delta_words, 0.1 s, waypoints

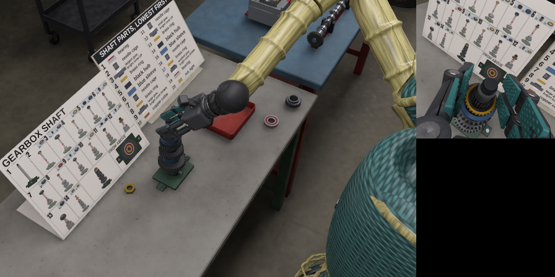R -113 994 866, -76 64 12, 15 0 99, 45. Base. Camera 1223, 0 77 64, 100 0 0

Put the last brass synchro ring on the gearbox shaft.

R down 1 ccw 1 open 21 B500500500
